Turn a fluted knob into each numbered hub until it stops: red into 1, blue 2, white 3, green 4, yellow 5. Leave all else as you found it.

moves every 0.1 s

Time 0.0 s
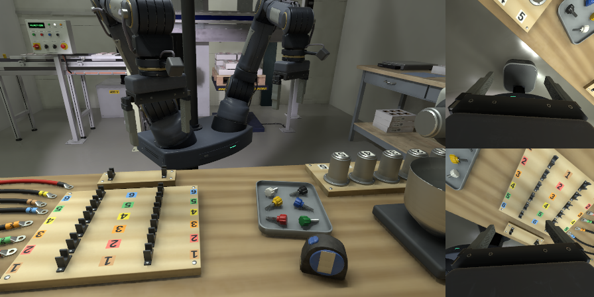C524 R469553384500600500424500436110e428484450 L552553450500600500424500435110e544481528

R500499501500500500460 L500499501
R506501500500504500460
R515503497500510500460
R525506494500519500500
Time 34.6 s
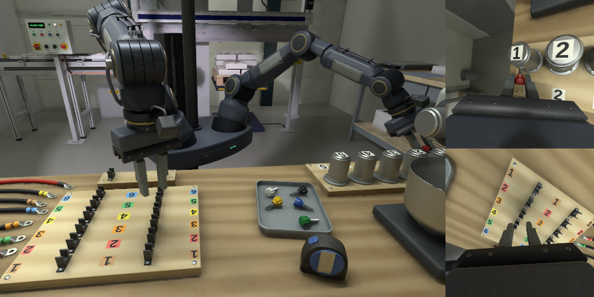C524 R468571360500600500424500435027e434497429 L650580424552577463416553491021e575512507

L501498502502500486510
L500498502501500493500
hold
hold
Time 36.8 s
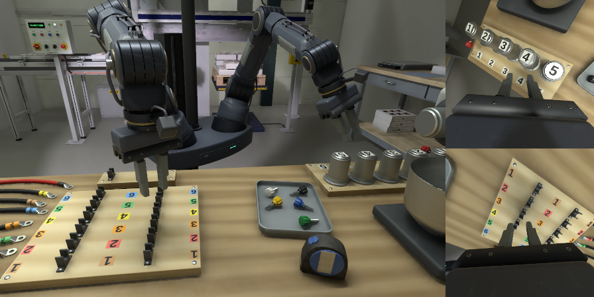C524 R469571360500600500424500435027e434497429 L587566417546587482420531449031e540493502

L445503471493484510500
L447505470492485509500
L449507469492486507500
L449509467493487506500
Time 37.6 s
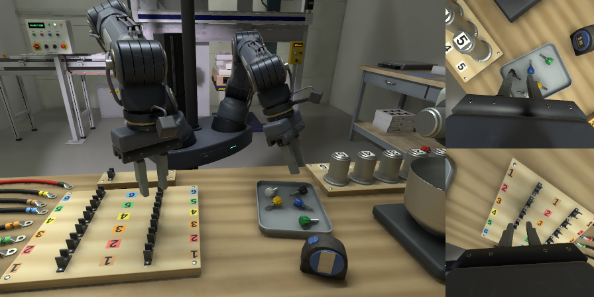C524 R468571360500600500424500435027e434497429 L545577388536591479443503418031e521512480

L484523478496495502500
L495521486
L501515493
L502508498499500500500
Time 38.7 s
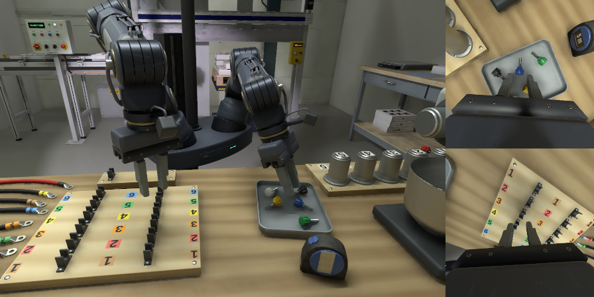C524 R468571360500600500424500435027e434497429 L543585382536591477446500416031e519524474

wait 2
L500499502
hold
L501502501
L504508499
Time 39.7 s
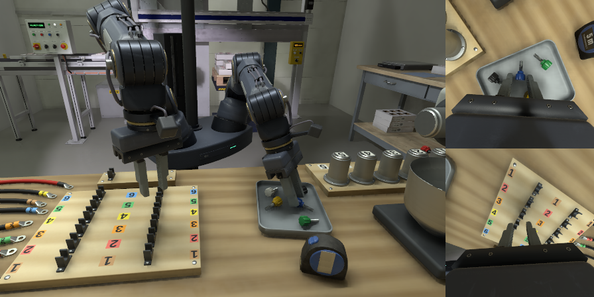C524 R469571360500600500424500435027e434497429 L546592381536591478446501416031e521528472

L502504500499499500500
hold
L500500502500500500500
L500499502500500500469
hold
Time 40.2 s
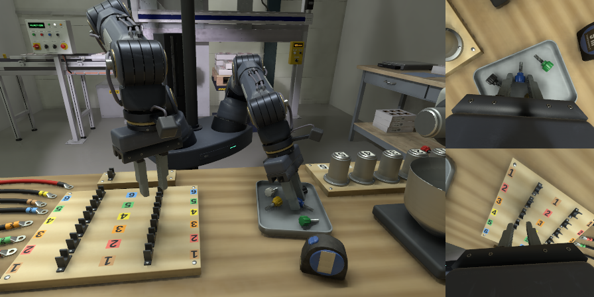C524 R468571360500600500424500435027e434497429 L546593380536591477447500415031e521529471

hold
hold
hold
hold
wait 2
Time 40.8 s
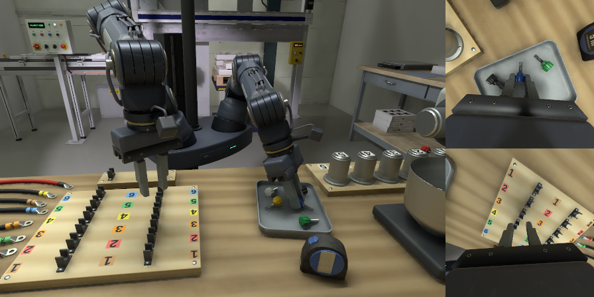C524 R468571360500600500424500435027e434497429 L546593380536591477447500415020e521529471

L500489502
L501476503500501500500
L505462506498503500500
L512453511497506501500
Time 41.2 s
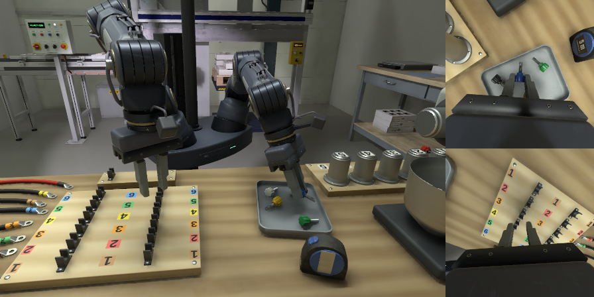C524 R468571360500600500424500435027e434497429 L547584381536590476445499416020e522524474

L524453521495509501500
L534463530494510501500
L541472536493512502500
L544480538493514502500
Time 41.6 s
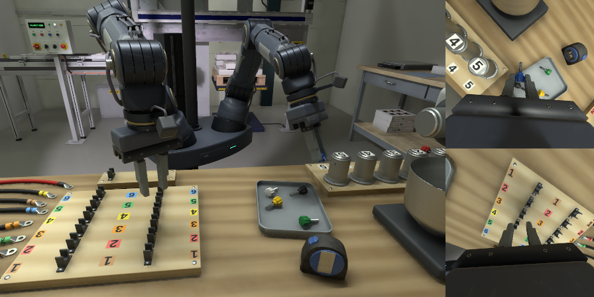C524 R468571360500600500424500435027e434497429 L561567392529588463433491427020e532500491

L545487538493515503500
L547492539492515504500
L547497539492516504500
L547499538493516504500
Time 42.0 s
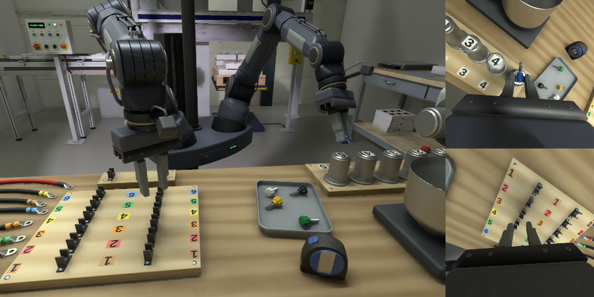C524 R469571360500600500424500435027e434497429 L581564408514584448418480446020e552491511

L549502538493516505500
L549504537493516506500
L548508535493515506500
R499499501 L550510533494514505500
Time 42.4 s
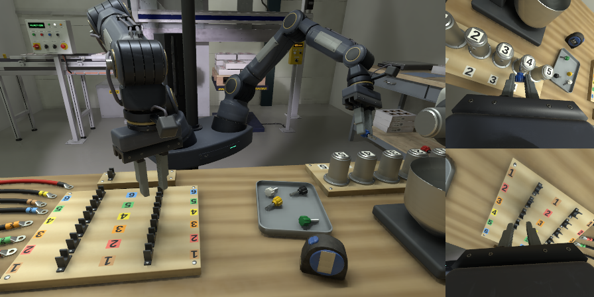C524 R469571360500600500424500435027e434497429 L603566424494578438410468469020e573497528

L550514529495513505500
L549517524496511505500
L543520514497509504500
L534519502498506502500
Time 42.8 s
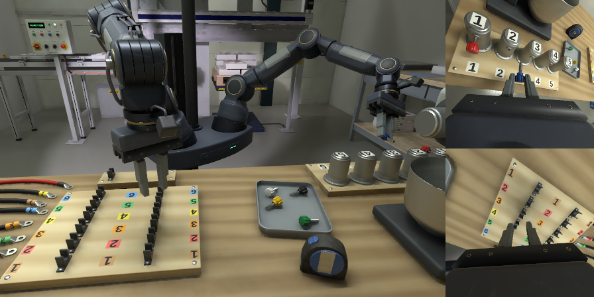C524 R469571360500600500424500435027e434497429 L624573434477573436409460487020e589513531

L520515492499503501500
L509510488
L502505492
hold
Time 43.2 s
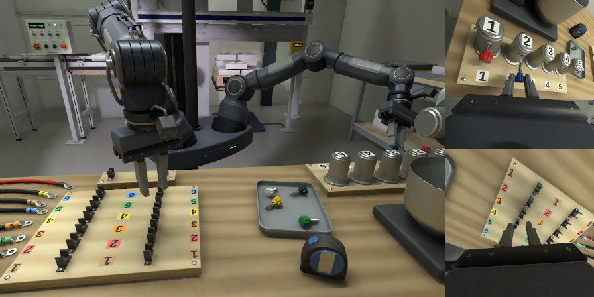C524 R468571360500600500424500435027e434497429 L630578430474573436409459490020e592522524

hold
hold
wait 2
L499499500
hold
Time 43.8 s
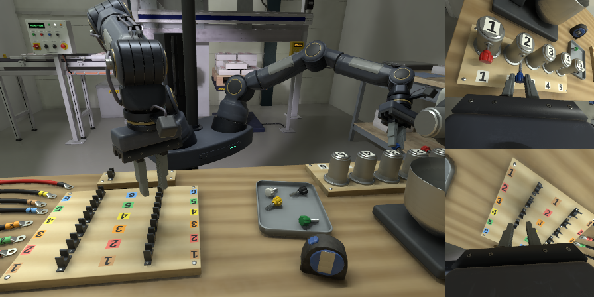C524 R468571360500600500424500435027e434497429 L630578430475573436409459489020e592522524

L499499500
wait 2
L499499501
L499499501497499499500
L499499501492497499500
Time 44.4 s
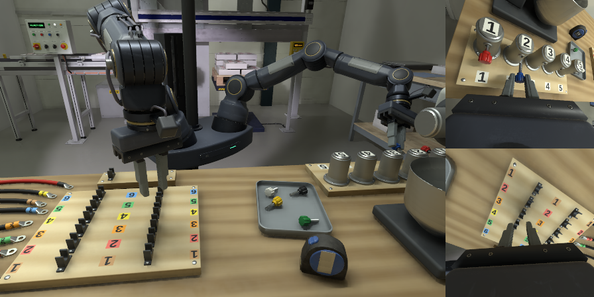C524 R468571360500600500424500435027e434497429 L629578429476571433409459490020e592522525

L500499501489496499500
L500498500488495498500
L499499500491496499500
hold
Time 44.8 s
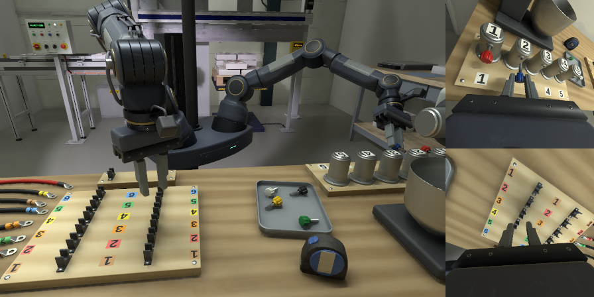C524 R468571360500600500424500435027e434497429 L629578429481560423409459490020e594520534

L500499501499500500500
hold
hold
L499500497
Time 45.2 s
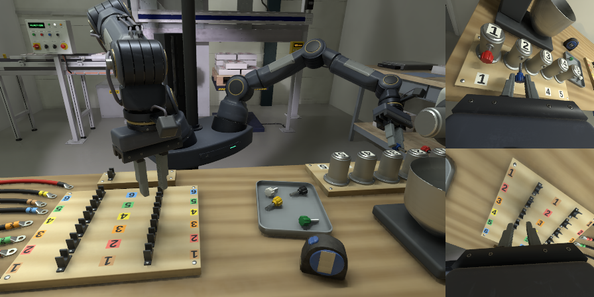C524 R468571360500600500424500435027e434497429 L630578429481560422409459490020e594520534

L500500492
L500500492
L500499495499500500500
L500499497
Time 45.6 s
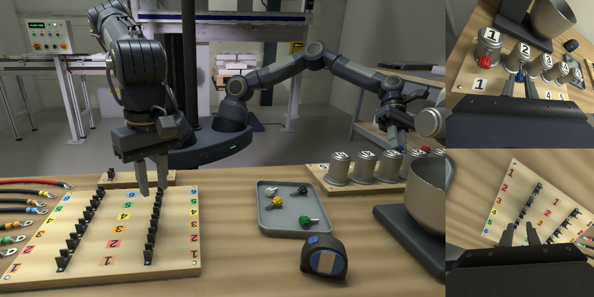C524 R468571360500600500424500435027e434497429 L630578426481560422409459491020e594522531

L501499498
L500499498
L500499497500500498500
L500500499501500492500
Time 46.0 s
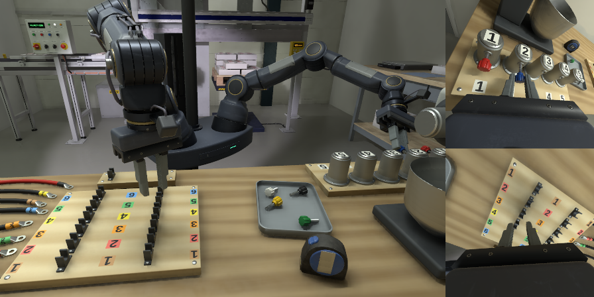C524 R468571360500600500424500435027e434497429 L630578425483561422408461491020e594522530

L500500499501500485500
L500500499502500482500
L500500499502500481500
L500500499502500482500
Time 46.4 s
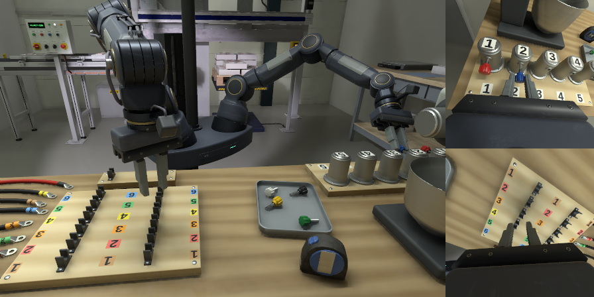C524 R468571360500600500424500435027e434497429 L630578425500565424401488490020e590515531

L500500499501500483500
L500500501501500490500
L499500503
L499500503500500499500
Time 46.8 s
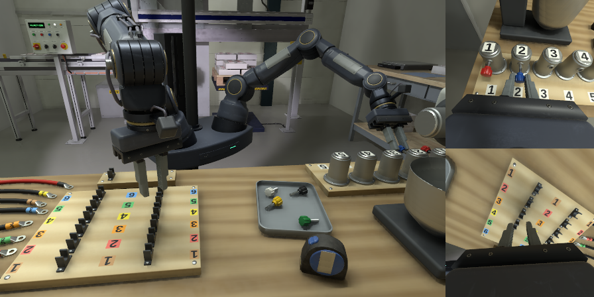C524 R468571360500600500424500435027e434497429 L630578425508565425401500490020e588512532

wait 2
L499500502
L499500501500500501510
L499500501500500501505
hold
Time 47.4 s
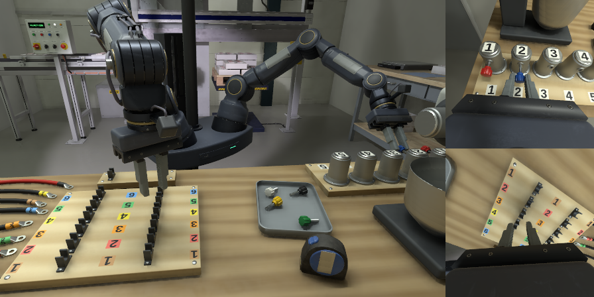C524 R468571360500600500424500435027e434497429 L630578425508565425401500490020e588511532

hold
L500499501501500500500
L500500499507500500500
L500502498513500501500
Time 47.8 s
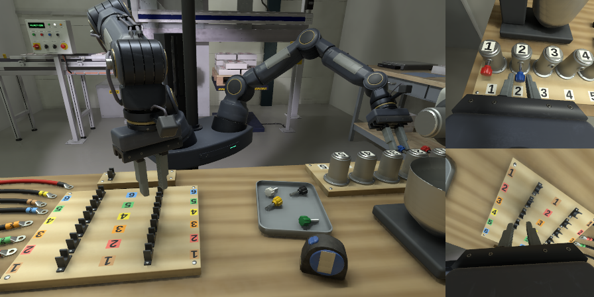C524 R468571360500600500424500435027e434497429 L630579425508569428401500490025e587511529

L499502499516500502500
L500501502516500502500
L499499502517500502500
L500499501517500502500
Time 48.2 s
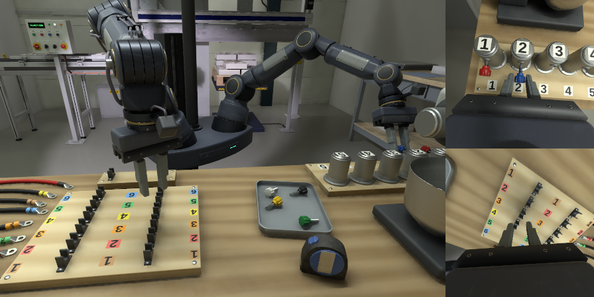C524 R468571360500600500424500435027e434497429 L630580425505583444401500490025e582511517

L504498499516500501500
L506499497515500501500
L504507497509500501500
L504518499
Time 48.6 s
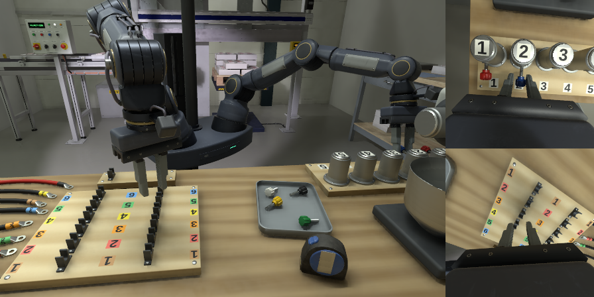C524 R468571360500600500424500435027e434497429 L631580424503594465400499490026e580520504

L504526501500499499500
L503525501
L497517501
L492505500
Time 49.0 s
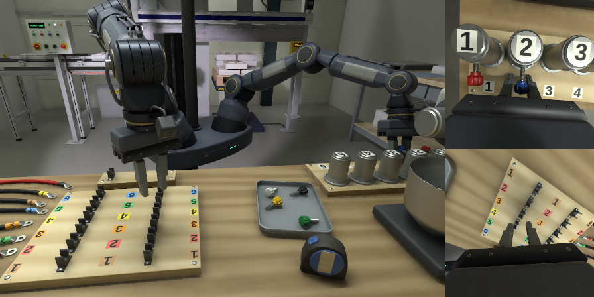C524 R468571360500600500424500435027e434497429 L631590423503594466401500489025e581522504

L491489500
L495478500
L495473501
R499499501 L496472501
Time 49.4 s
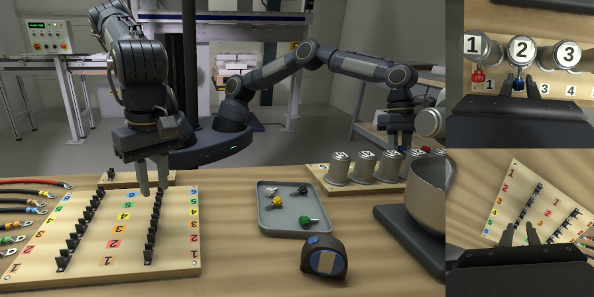C524 R469571360500600500424500435027e434497430 L630583423504594466401500489026e579519505

L502483501
L507494501
L508509501
R500500501 L504520501
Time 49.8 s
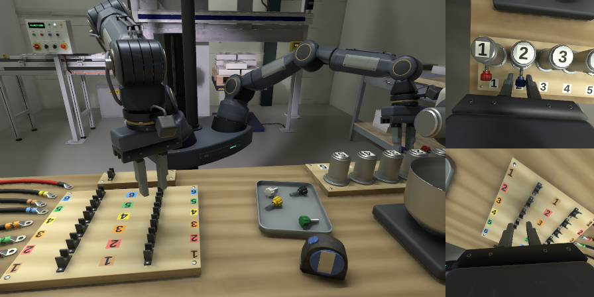C524 R468571360500600500424500435027e434497429 L631579423503594466401499490026e580521503

L504526501
L502525502
L497516501
R500498502 L491505501
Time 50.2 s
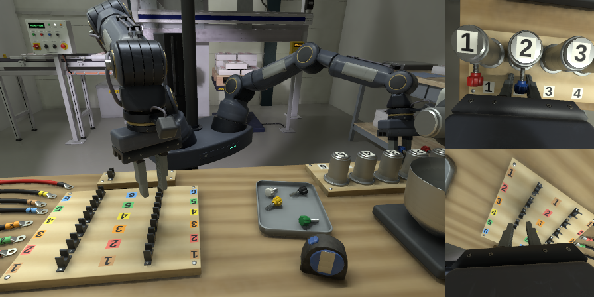C524 R468572360500600500424500435027e434497429 L631590423503594466401500489025e581522504

L491490500
L495478501
R499499501 L495472501
R499499501 L496472500
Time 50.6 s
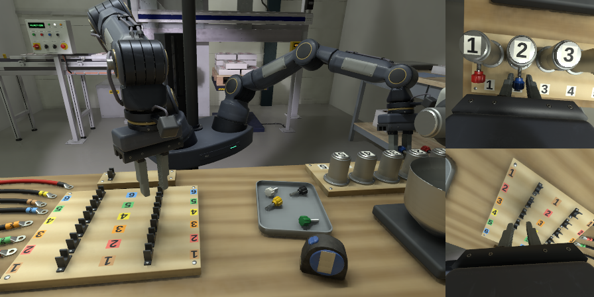C524 R469571360500600500424500435027e434497430 L630585423503594466401500489026e579519505

L502482501
L507494501
L508509501
L504520501
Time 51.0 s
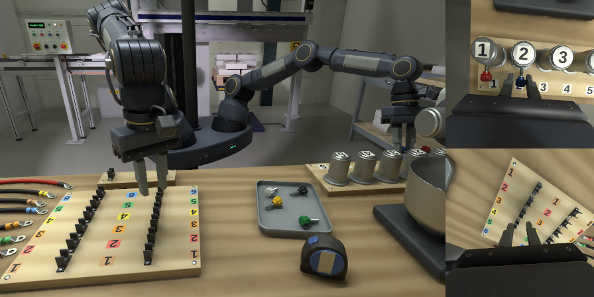C524 R468571360500600500424500435027e434497429 L631580423503594466401499490026e580521503

R500500501 L504526501
R500499501 L502526501
R500499501 L497516501
L491505501
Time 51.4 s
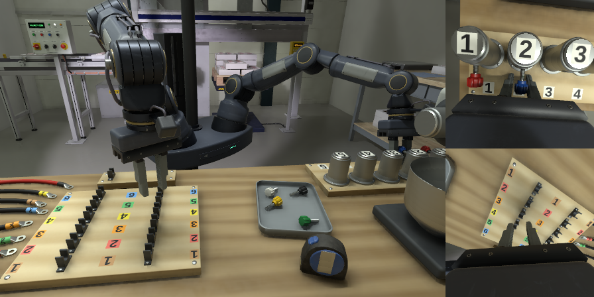C524 R468571360500600500424500435027e434497429 L631589422503594466401500490025e581523503

L491489500
L495478501
R499498502 L495472500
L496473500
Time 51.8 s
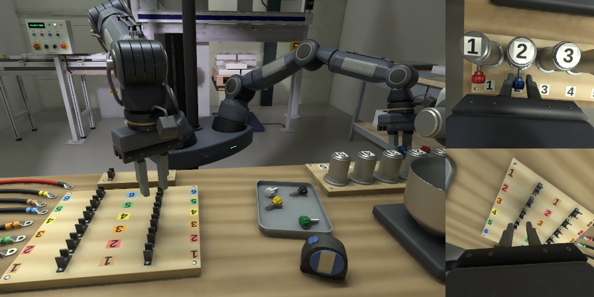C524 R469571360500600500424500435027e434497430 L630583423504594466401500489026e579519504

L502482501
L507494501
L508509501
L504520501
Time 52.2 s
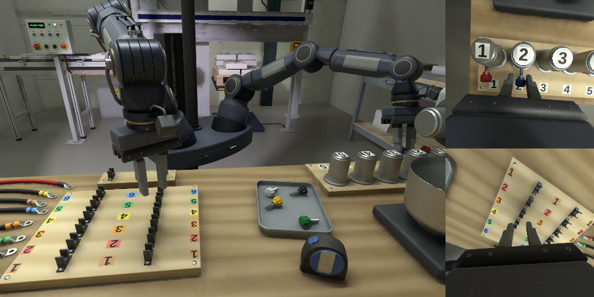C524 R468571360500600500424500435027e434497430 L631580422503594466401499490026e580522503

R500500500 L504526502
R500500501 L502525502
L497516501
L491505500
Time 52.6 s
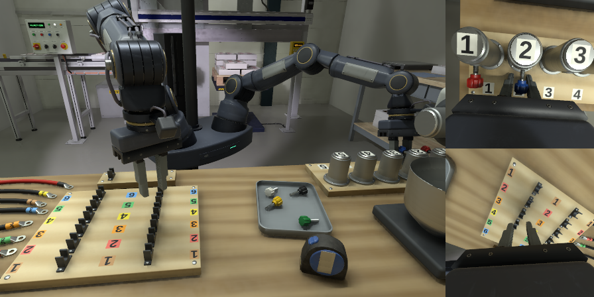C524 R468572360500600500424500435027e434497429 L631590422503594466401500489025e581523503

L491489500
R499498501 L495478501
L495473501
L496473501
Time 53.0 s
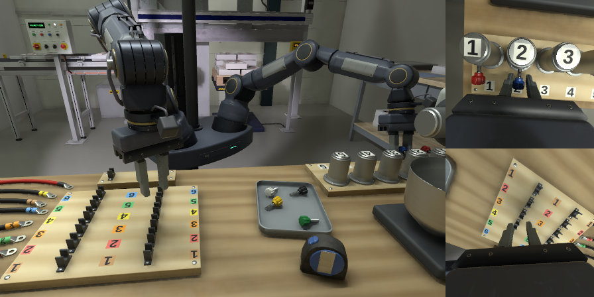C524 R469571360500600500424500435027e434497430 L630583422504594466401500489026e579520504

L498482501
L501492501
L501498501
hold
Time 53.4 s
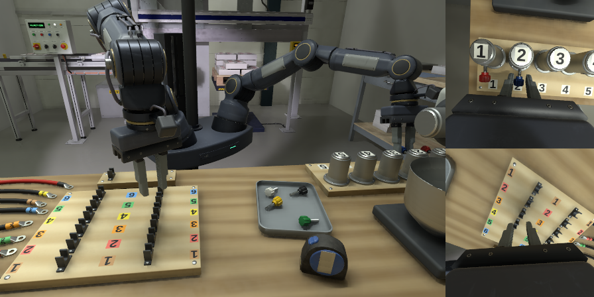C524 R468571360500600500424500435027e434497430 L630579422503594466401500490025e579520503

hold
hold
hold
L501499502
hold
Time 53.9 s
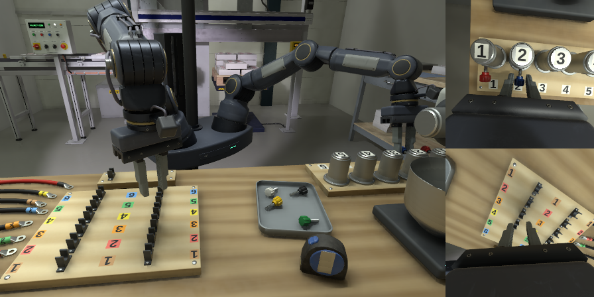C524 R468571360500600500424500435027e434497429 L631579422503594466401500489025e579520503

hold
hold
L503499501
L506501501
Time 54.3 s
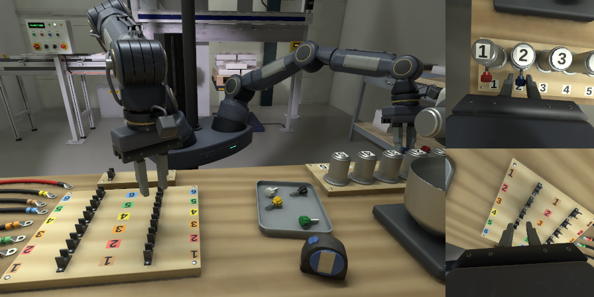C524 R468571360500600500424500435027e434497429 L631579422503594466401499490026e579521503

L506510501
L505520501
L505527501
L504526502
